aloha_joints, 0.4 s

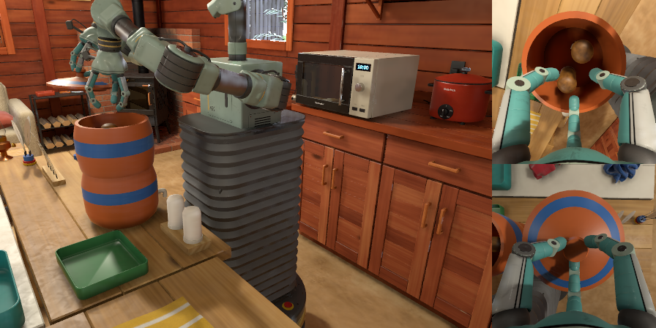R joints 116 58 -72 116 -133 128 -50, 476 -295 428, 54 2 -84, -39 -88 -27, 28, tips 0 -21 145, 21 13 146, -17 11 145. L joints 105 16 -70 90 -124 130 -91, 476 4 364, 6 -16 -98, -56 -82 10, 51, tips 0 34 147, 29 -16 147, -29 -16 147. Torso joints 315. Base. Camera 794 1104 579, -55 -76 -35, -81 59 0
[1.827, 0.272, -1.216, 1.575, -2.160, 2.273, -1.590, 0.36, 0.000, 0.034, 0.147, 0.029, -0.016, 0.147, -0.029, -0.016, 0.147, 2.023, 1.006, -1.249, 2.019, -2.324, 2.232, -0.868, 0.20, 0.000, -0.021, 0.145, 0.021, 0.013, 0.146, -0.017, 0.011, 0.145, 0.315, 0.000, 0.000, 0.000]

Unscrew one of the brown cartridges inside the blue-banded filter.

[1.819, 0.213, -1.263, 1.506, -2.094, 2.215, -1.861, 0.36, 0.000, 0.034, 0.147, 0.029, -0.016, 0.147, -0.029, -0.016, 0.147, 2.026, 1.006, -1.248, 2.019, -2.324, 2.234, -0.869, 0.09, 0.000, 0.007, 0.128, -0.019, -0.009, 0.114, 0.019, -0.011, 0.115, 0.316, 0.000, 0.000, 0.000]
